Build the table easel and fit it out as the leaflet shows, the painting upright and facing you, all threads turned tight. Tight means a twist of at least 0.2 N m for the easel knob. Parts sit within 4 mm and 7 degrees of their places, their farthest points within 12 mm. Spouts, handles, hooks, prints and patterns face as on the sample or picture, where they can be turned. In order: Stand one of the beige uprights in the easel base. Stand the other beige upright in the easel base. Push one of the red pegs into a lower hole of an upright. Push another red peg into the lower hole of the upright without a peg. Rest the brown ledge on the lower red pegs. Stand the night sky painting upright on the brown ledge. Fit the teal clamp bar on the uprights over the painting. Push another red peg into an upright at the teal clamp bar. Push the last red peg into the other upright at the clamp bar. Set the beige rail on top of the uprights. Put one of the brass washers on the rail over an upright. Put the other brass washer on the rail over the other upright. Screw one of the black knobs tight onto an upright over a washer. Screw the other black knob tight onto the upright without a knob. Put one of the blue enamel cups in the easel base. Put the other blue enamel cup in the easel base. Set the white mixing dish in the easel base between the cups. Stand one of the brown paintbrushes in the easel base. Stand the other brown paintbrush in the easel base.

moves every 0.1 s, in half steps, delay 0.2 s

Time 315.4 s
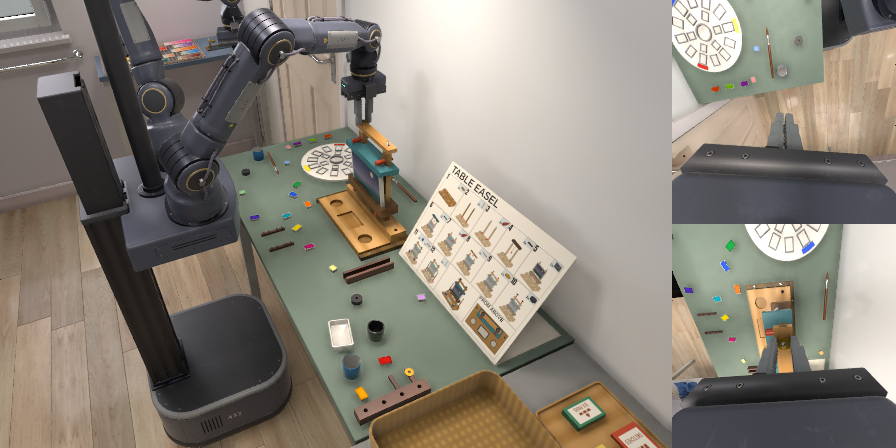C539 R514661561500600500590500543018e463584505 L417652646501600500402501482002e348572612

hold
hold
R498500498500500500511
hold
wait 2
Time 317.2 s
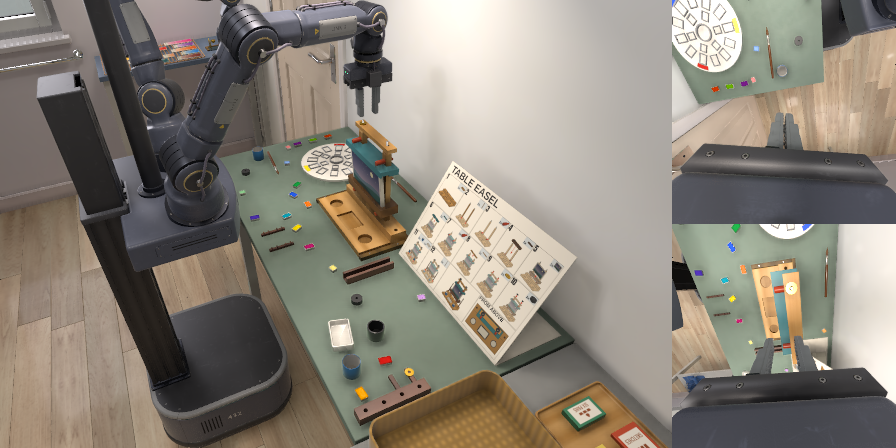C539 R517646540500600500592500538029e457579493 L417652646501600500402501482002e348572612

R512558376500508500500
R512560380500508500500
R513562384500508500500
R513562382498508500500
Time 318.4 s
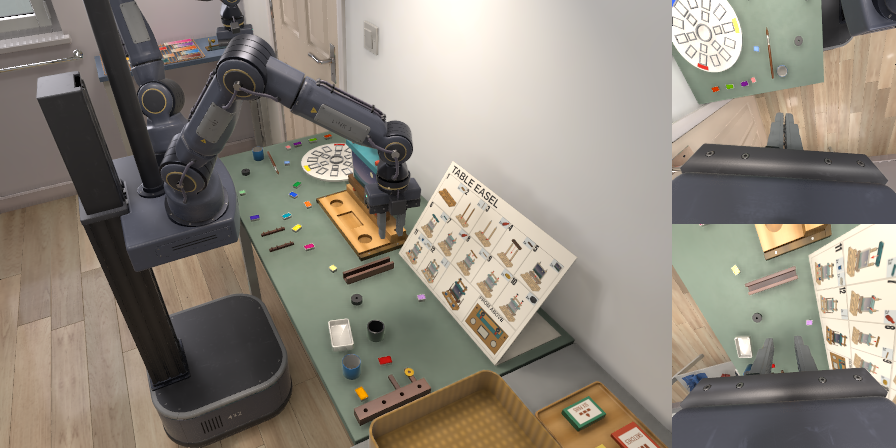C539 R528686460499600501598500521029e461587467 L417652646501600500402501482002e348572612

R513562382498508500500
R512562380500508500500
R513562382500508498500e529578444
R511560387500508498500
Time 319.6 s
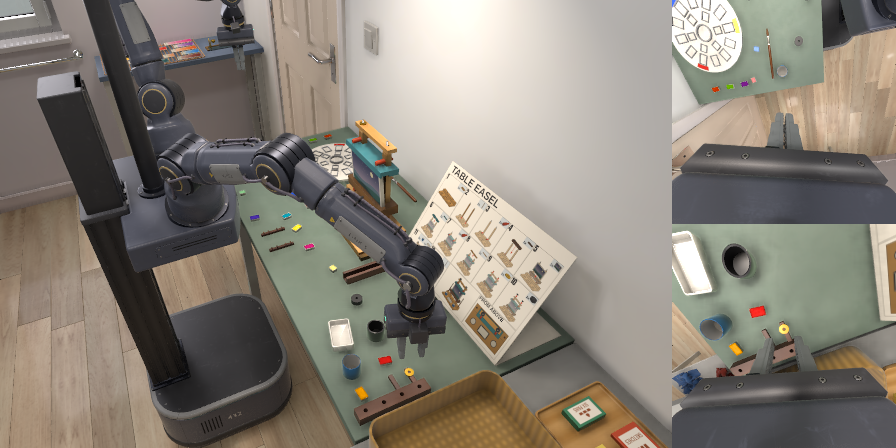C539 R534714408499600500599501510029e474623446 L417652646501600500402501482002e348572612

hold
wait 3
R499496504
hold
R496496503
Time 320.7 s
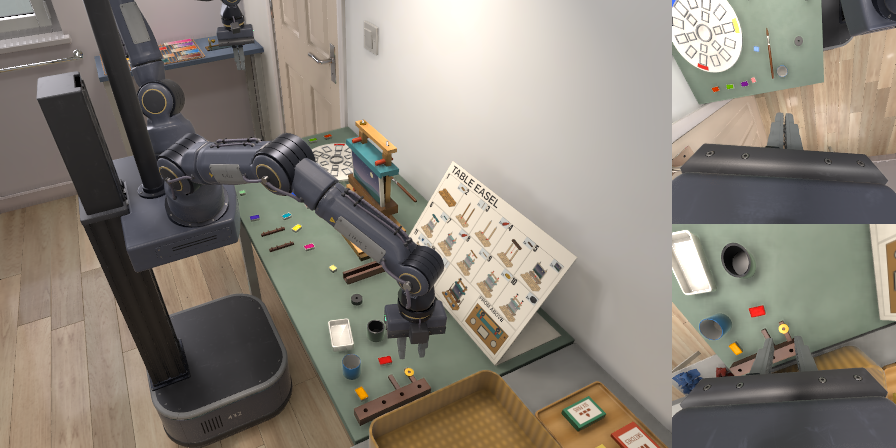C539 R534714408500600500599501510029e474623446 L417652646501600500402501482002e348572612

R496540501
R496548501
R496550501
R498540500
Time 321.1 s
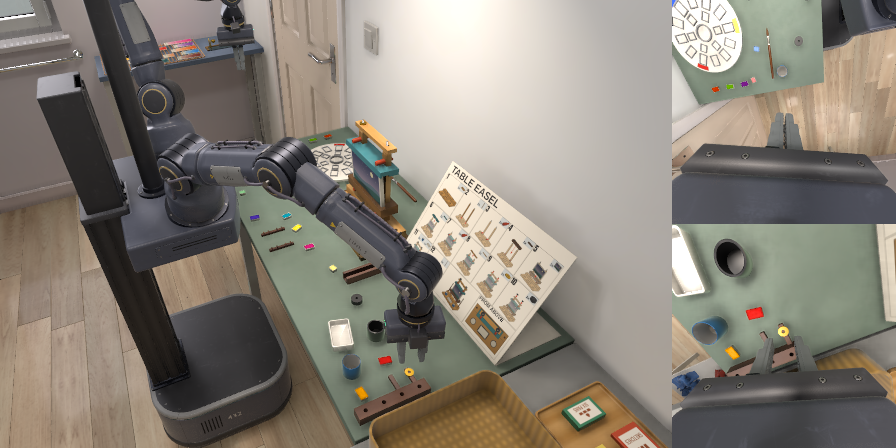C539 R534720408500600500600500509029e476627446 L417652646501600500402501482002e348572612

R498528500
R498518500
hold
R498500500
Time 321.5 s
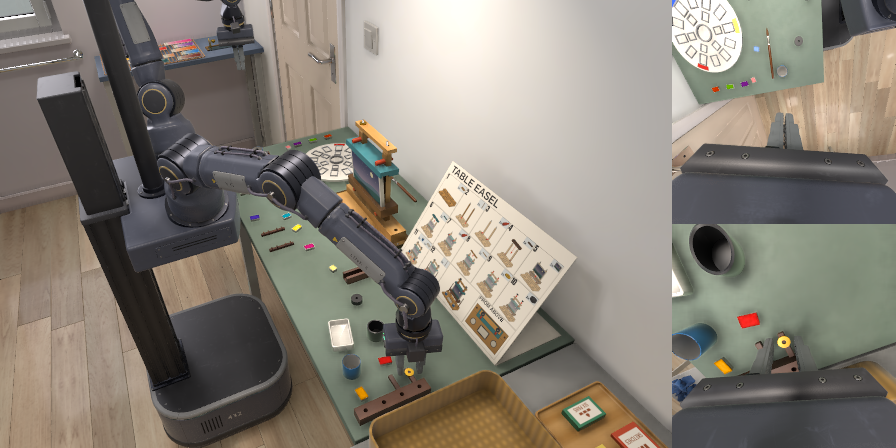C539 R534729408500600500600500509029e477632445 L417652646501600500402501482002e348572612

R498498502500500500482
hold
hold
hold
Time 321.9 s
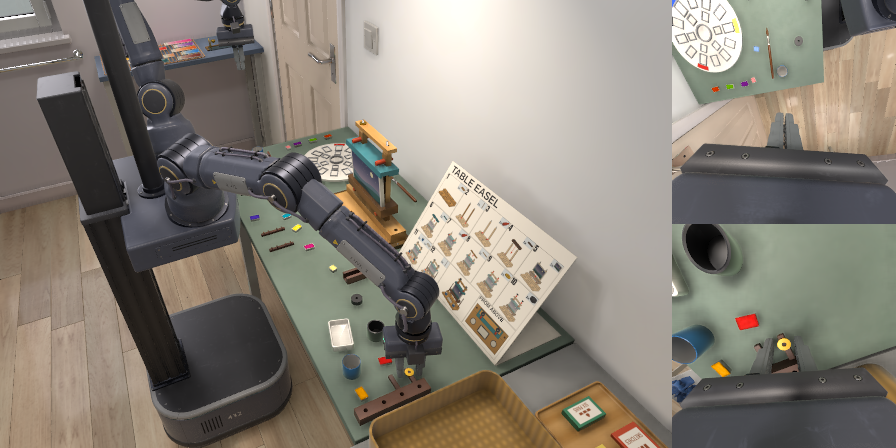C539 R534730408500600500600500509029e477632445 L417652646501600500402501482002e348572612

R498496500
hold
hold
hold
R498480500
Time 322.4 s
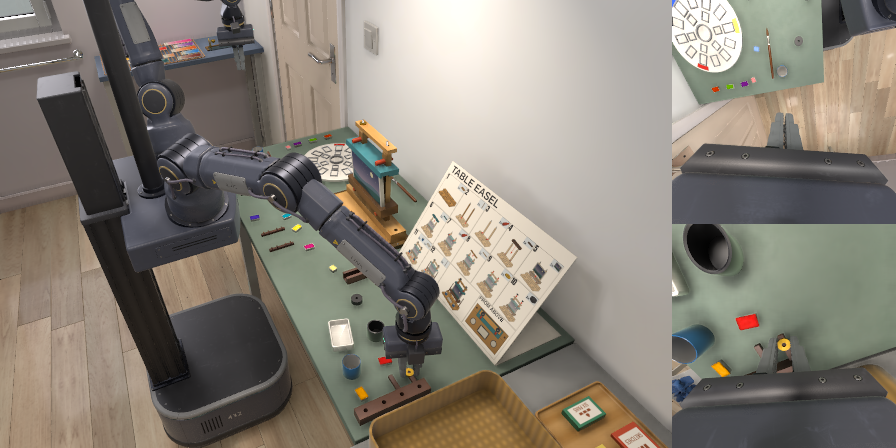C539 R534730408500600500600500510017e477632445 L417652646501600500402501482002e349572612

R499462504
R497440521
R495434541500502500500
R495436568500502500500
R495434592502504500500
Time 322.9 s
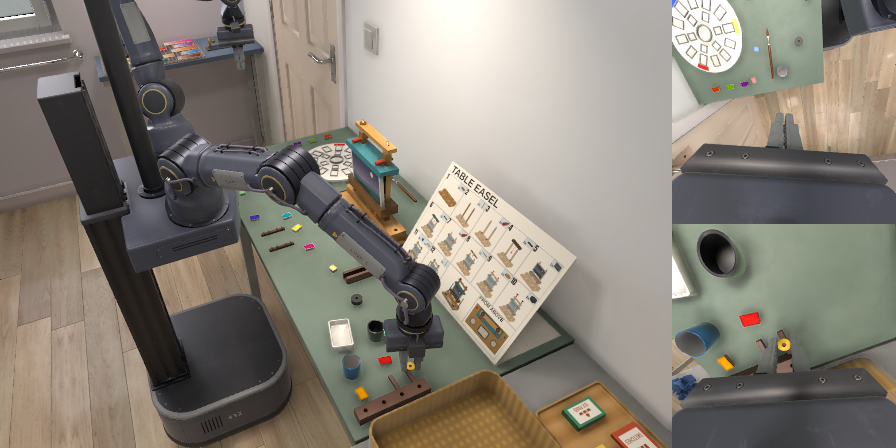C539 R534723409500600500600500509017e476626446 L417652646501600500402501482002e348572612

R493432607502504502500
R492430609500504502500e479422546
R494428610500506500500
R494426612
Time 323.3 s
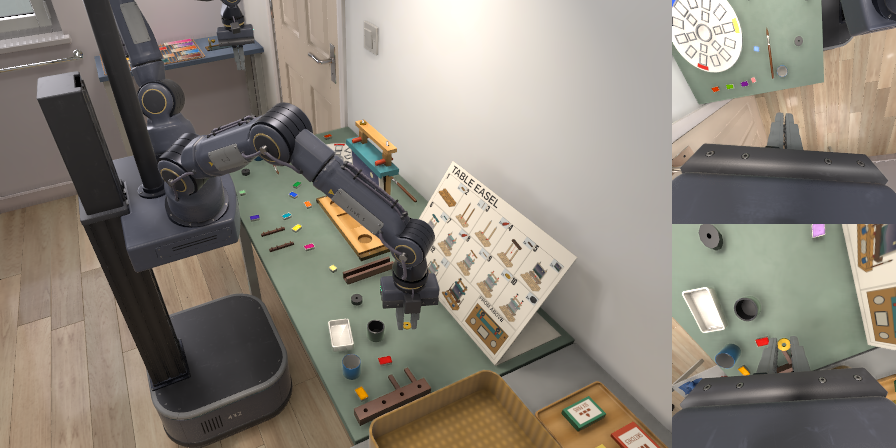C539 R533710427500600500600500507017e473609455 L417652646501600500402501482002e348572612

R494430609500504502500
R494428610500504502500
R494428612500504500500
R492428613500506500500
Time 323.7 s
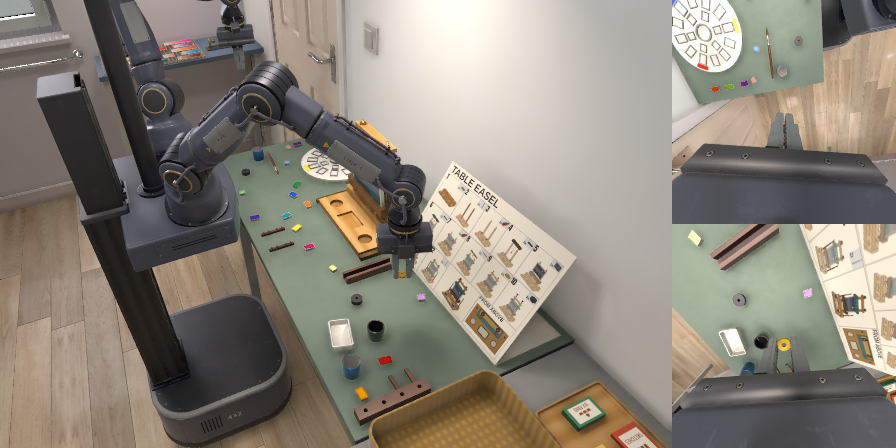C539 R532695450500600500600500503017e467594465 L417652646501600500402501482002e349572612

R494430609
R494430609502504502500
R494430610502504500500
R494428609500504500500
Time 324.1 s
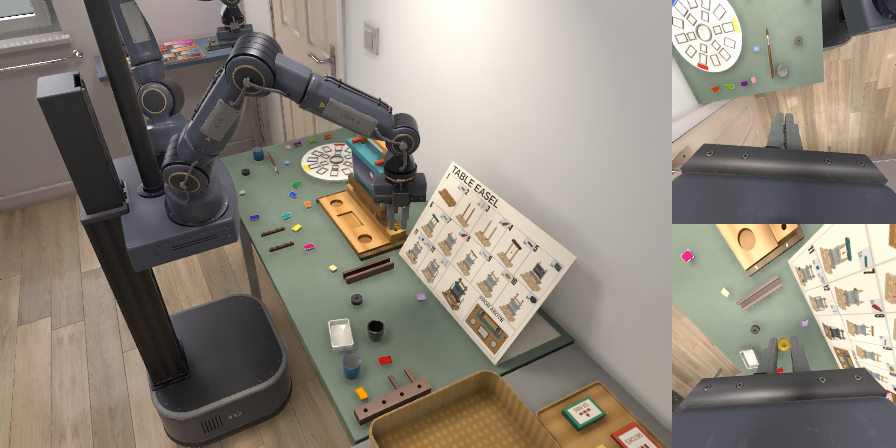C539 R531680474500600499600500500017e461585474 L417652646501600500402501482002e349572612

R494428610500504500500
R494430610500506500500e496494527
R496430608e503498530
R496430608502504500500
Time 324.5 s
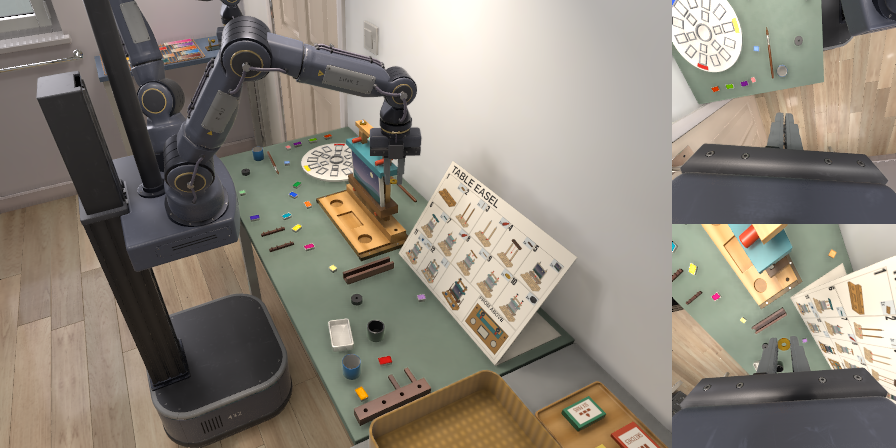C539 R530665498500600500600500497017e457581482 L417652646501600500402501482002e348572612

R494436598502504500500
R493450582
R496482560500502500500
R498512535
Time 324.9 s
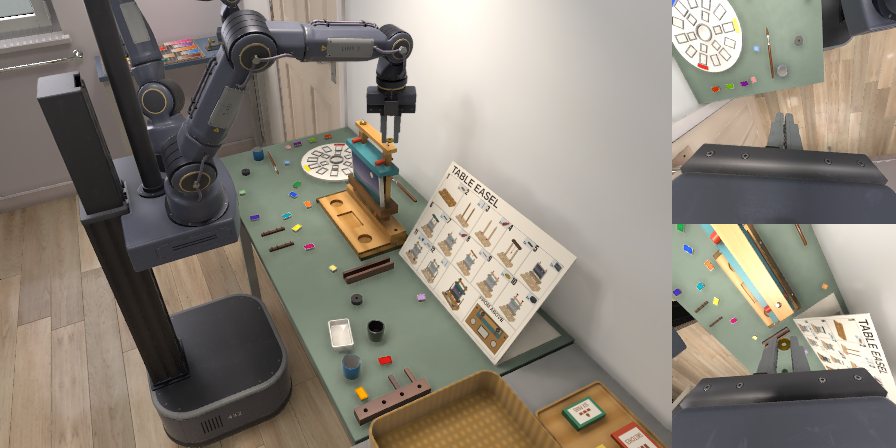C539 R529650520500600500600500493017e458580489 L417652646501600500402501482002e348572612

R498526514
R498524502
R498514498
R498508498
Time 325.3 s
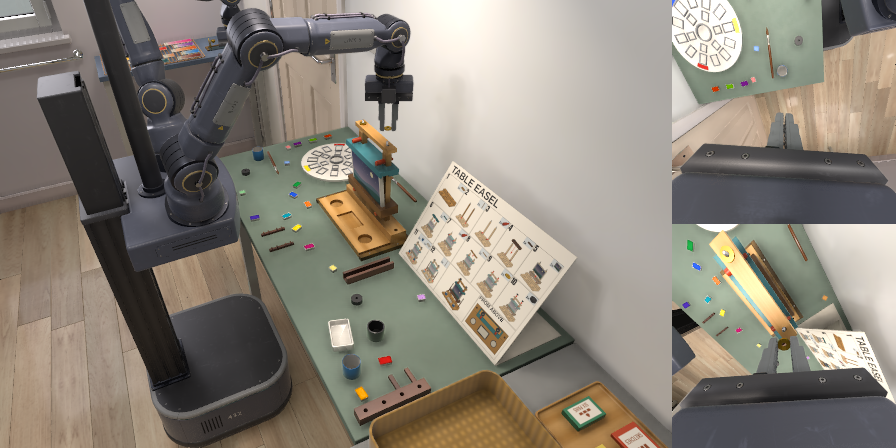C539 R529651530500600500600500492017e460581493 L417652646501600500402501482002e348572612

R498504498
hold
R500500498
hold
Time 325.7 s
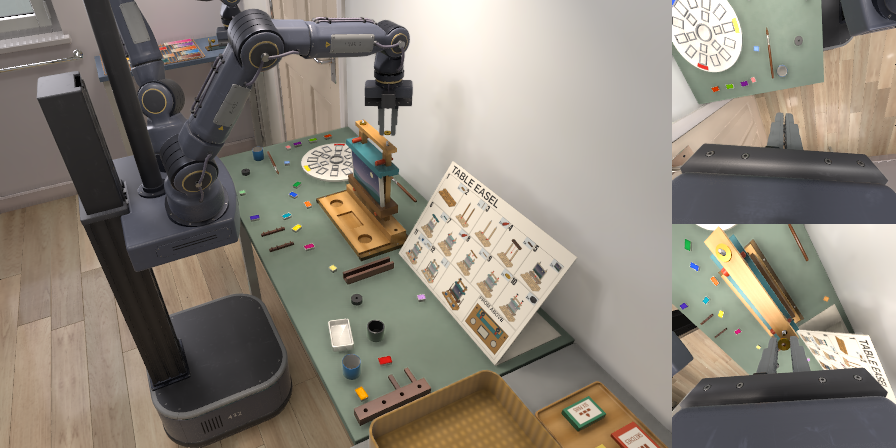C539 R529653530500600500600500492017e460581493 L417652646501600500402501482002e348572612

hold
R498498498
hold
hold
hold
R497500496
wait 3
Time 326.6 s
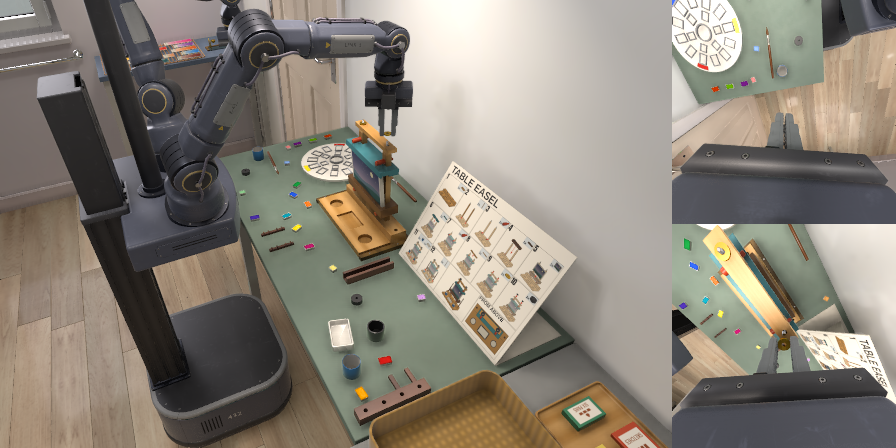C539 R529653529500600500600500492017e460581493 L417652646501600500402501482002e348572612

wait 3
R500500500
R500504502
R499508504
R497510505500500502500
R499510504
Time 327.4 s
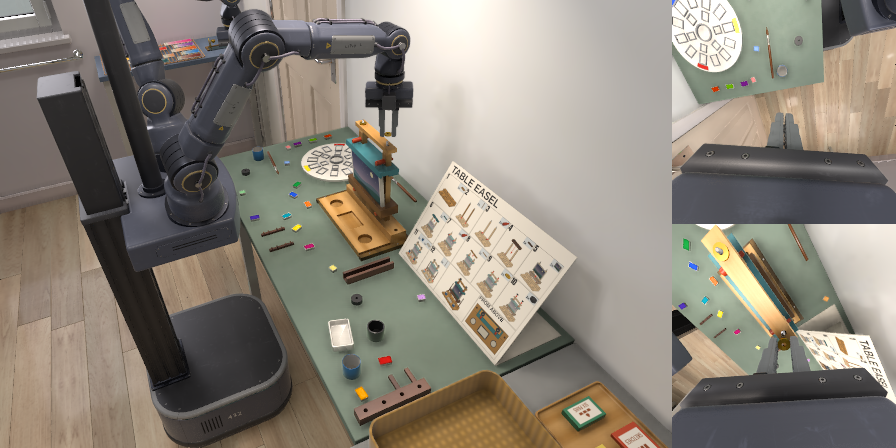C539 R529654530500600500600500492017e460581493 L417652646501600500402501482002e348572612

R500510502
R498510500
R498508498
R498508498
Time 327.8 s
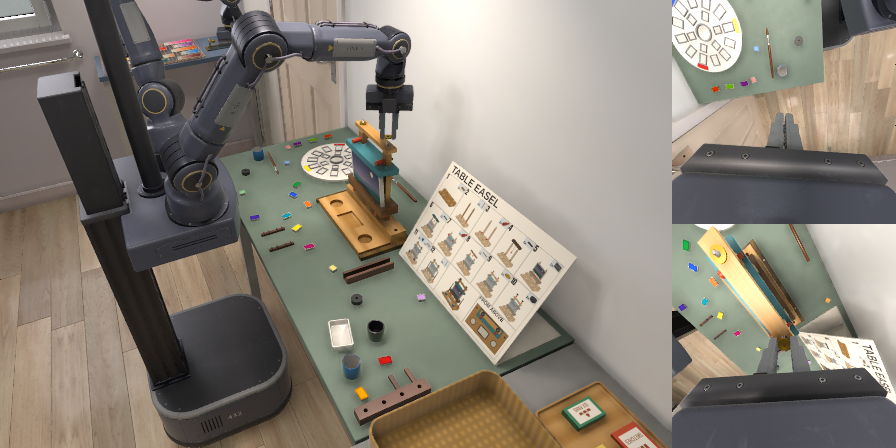C539 R529656531499600500600501492017e462582494 L417652646501600500402501482002e348572612

R498510498
R498510498
R498510498
R498510498
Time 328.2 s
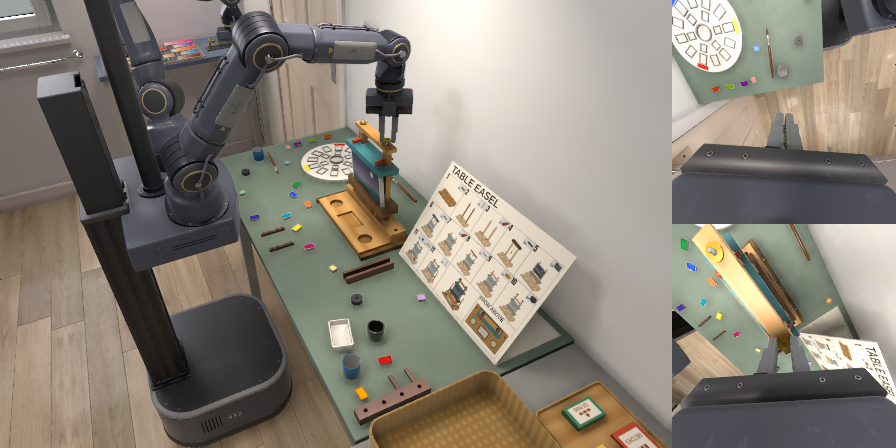C539 R529659531499600500600501492017e462583494 L417652646501600500402501482002e348572612

R498510498
R498508498
hold
hold
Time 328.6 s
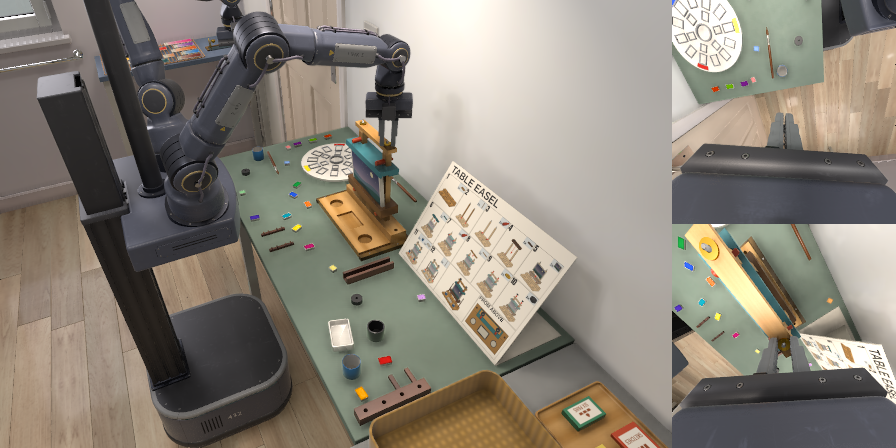C539 R529661531499600500600501492017e462583494 L417652646501600500402501482002e348572612

R498500498500500500512
hold
hold
hold
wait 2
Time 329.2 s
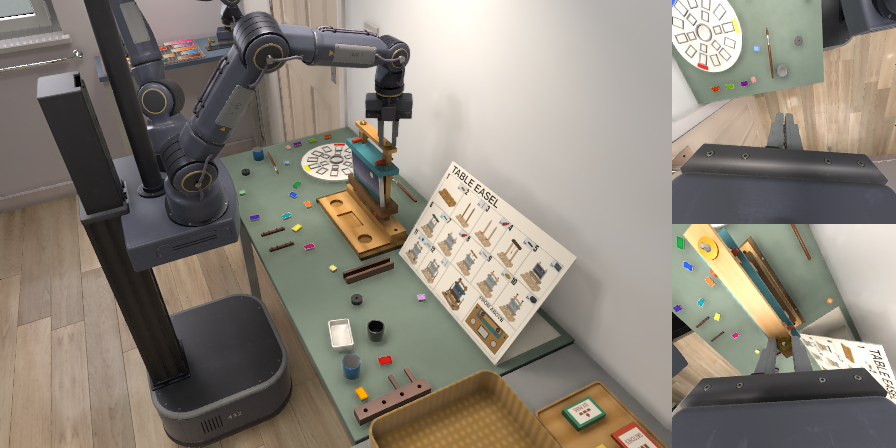C539 R529661530500600500600500492029e462583494 L417652646501600500402501482002e348572612

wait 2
R498482500500500500515
R496466501500498500500
R485454509500490500500
R471454519500478500500
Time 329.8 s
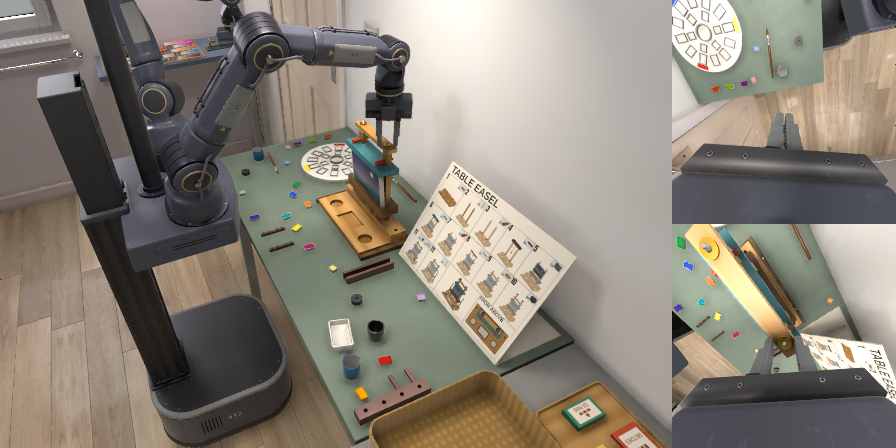C539 R529660531499600500600501492029e462583494 L417652646501600500402501482002e348572612

R451474533500460500500
R434494543500444500500
R427512549500438500500
R425524551500436500500
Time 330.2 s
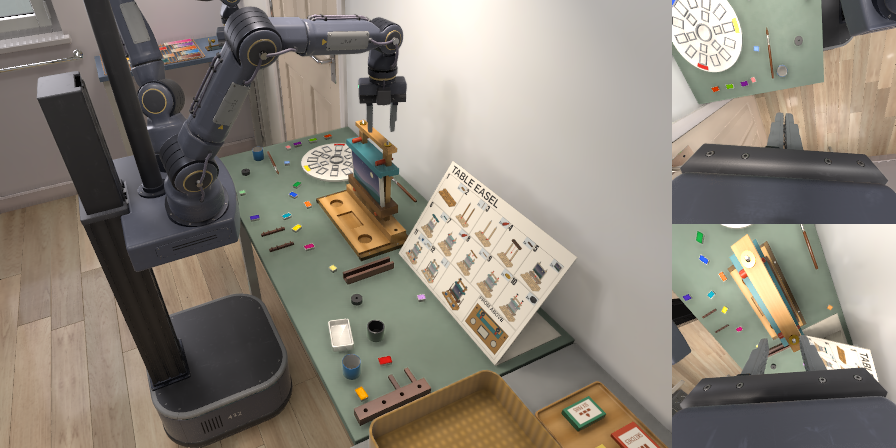C539 R523652535499600500600501509044e458580493 L417652646501600500402501482002e348572612

R429532548500436500500
R431534546500436500500
R429538548500436500500
R431540546500438500500e507504505
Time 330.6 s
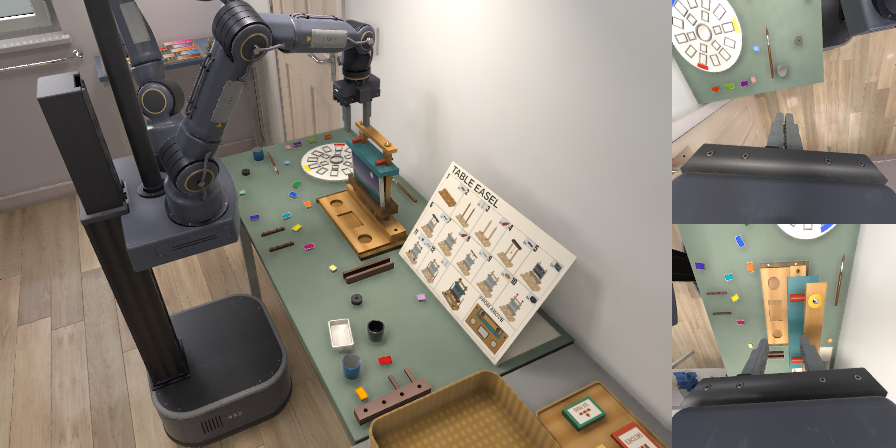C539 R508657545500600499585500552044e454577493 L417652646501600500402501482002e348572612

R431542546502436502500
R432540544502438502500
R433540546500438500500
R431542548500436500500
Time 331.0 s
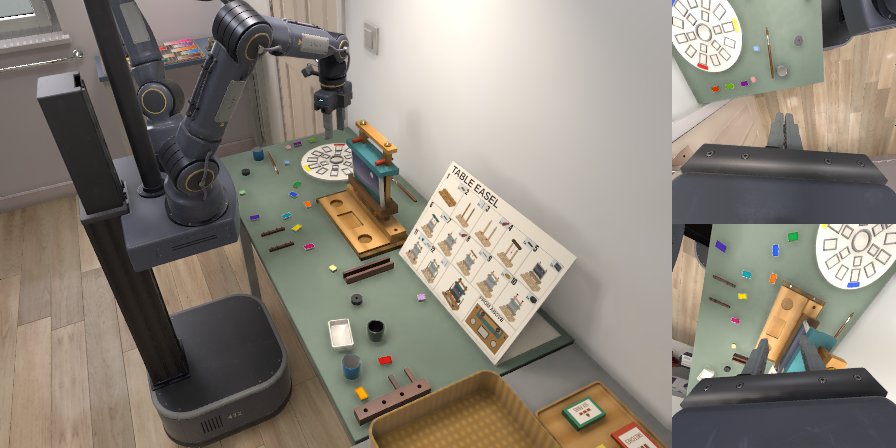C539 R493666555500600499551500586044e454577494 L417652646501600500402501482002e348572612

R433540546500436500500
R433540546500438500500
R432540544502438500500
R430540544502438502500
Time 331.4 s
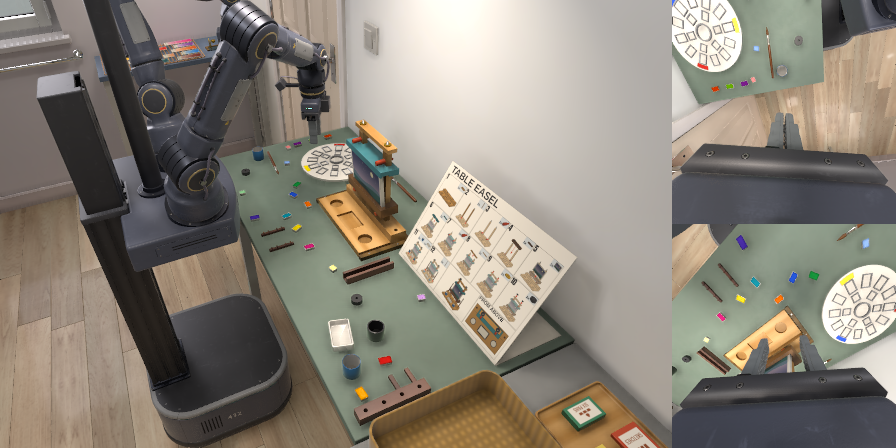C539 R479675565500600499506501600044e457579500 L417652646501600500402501482002e348572612

R431542546500436502500
R433540546500438500500
R431542546500436500500
R433540546502438500500e516532560
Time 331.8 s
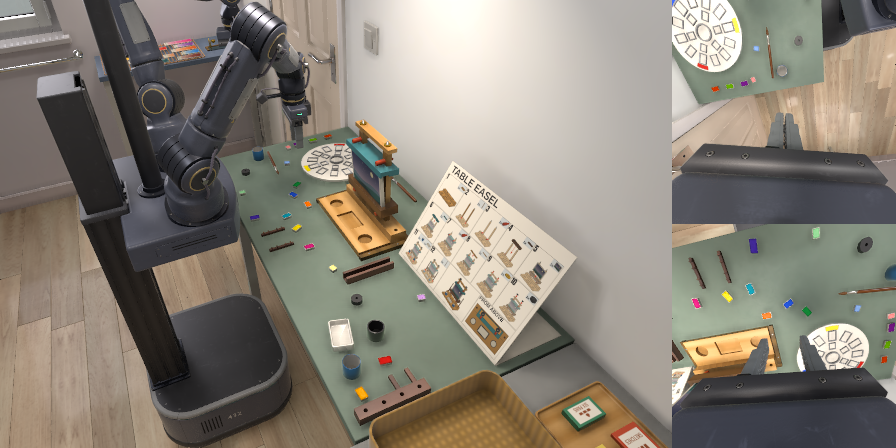C539 R464684575500600500461500592044e460583510 L417652646501600500402501482002e348572612

R431540546502436500500
R433540546500438500500
R433540546500438500500
R432540544500438500500
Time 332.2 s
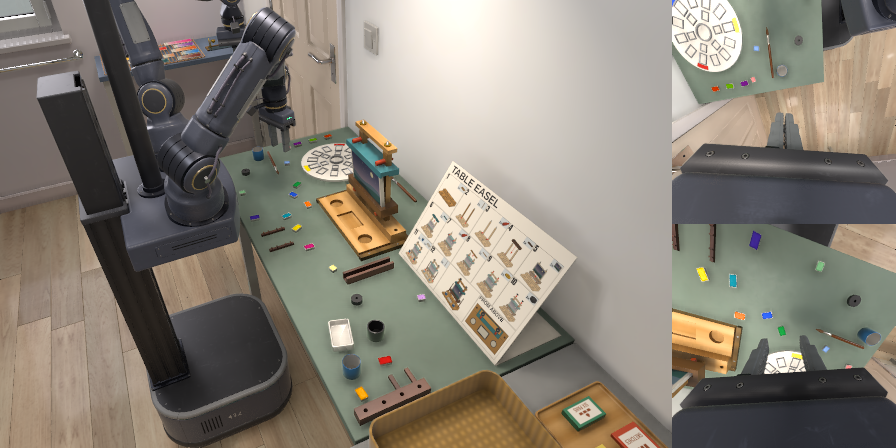C539 R448694587500600500419500559044e462591527 L417652646501600500402501482002e348572612

R431540546502436500500
R433540546502436502500
R433540546500436502500e491552566
R434542543500438500500e485554565
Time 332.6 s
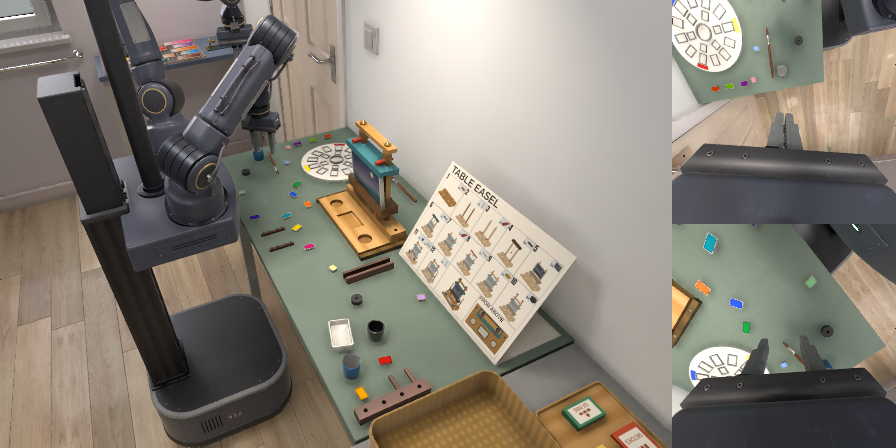C539 R435702596501600500402501522044e461597538 L417652646501600500402501482002e348572612

R438538541502442500500e480548560
R443532536502448500500e478542550
R461522523500464500500
R478512512500480500500
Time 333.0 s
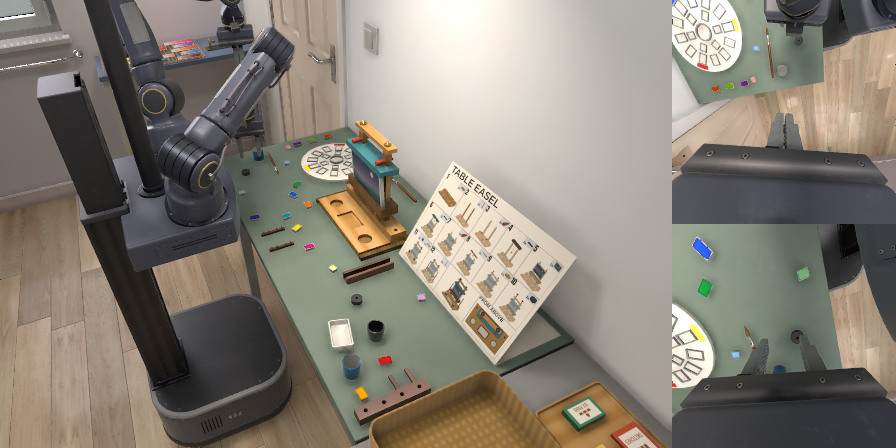C539 R420711606500600500404500471044e456610555 L417652646501600500402501482002e348572612

R489504506502490500500
R492502503502494500500
hold
hold
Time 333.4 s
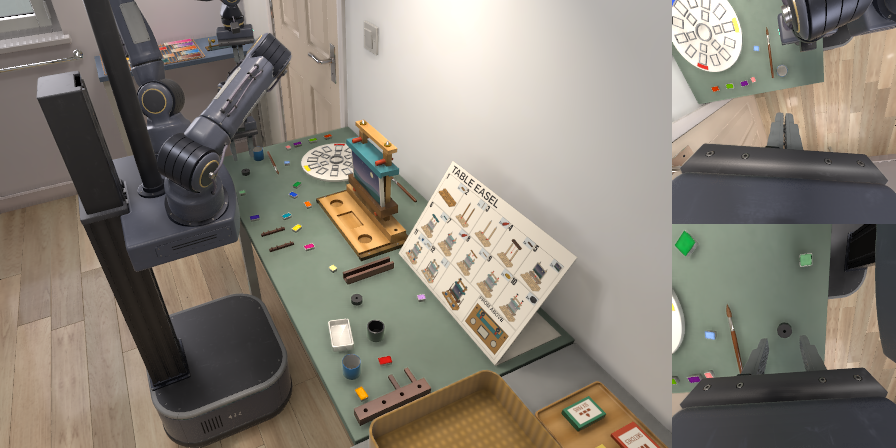C539 R415714609500600500409500458044e455612557 L417652646501600500402501482002e348572612

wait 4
R501500496
hold
hold
hold
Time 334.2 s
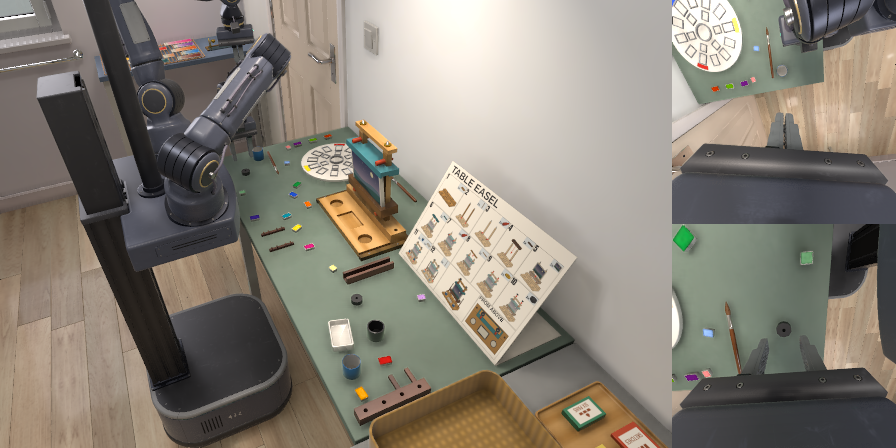C539 R415714610500600500410500457044e454612558 L417652646501600500402501482002e348572612

R498510498
R500524498
R500540498
R500550498
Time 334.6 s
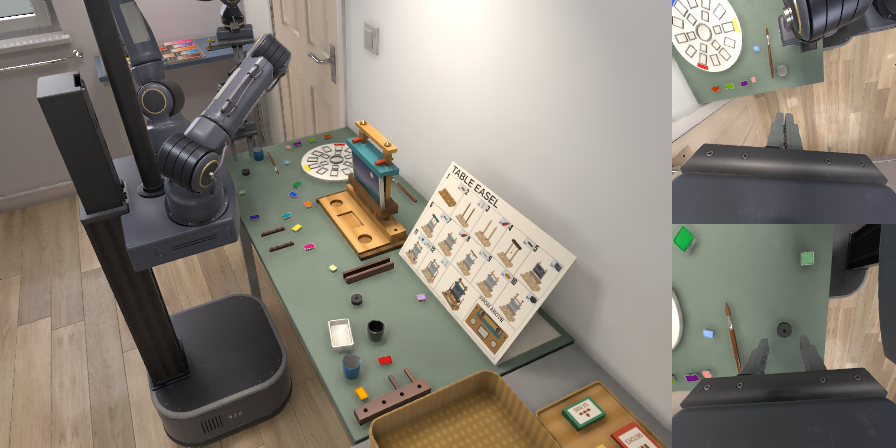C539 R415716609500600500410500457044e454614558 L417652646501600500402501482002e348572612

R500548498
R499540496
R499530496
R500520498
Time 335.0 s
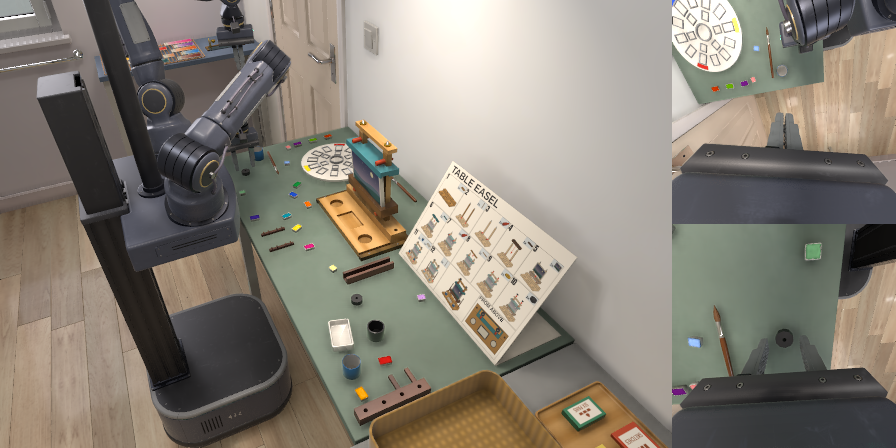C539 R415725610500600500410500457044e454618561 L417652646501600500402501482002e348572612

R500508498
hold
hold
R498498498500500500469
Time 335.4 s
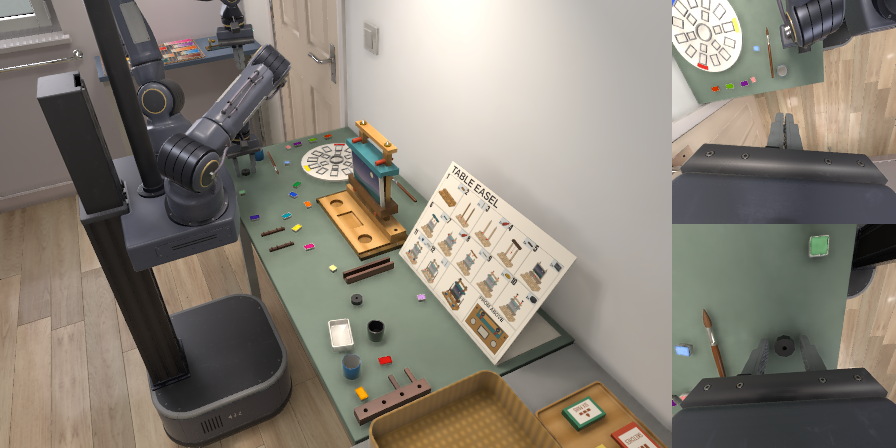C539 R415730609500600500410500457044e453621563 L417652646501600500402501482002e348572612

hold
hold
hold
hold
hold
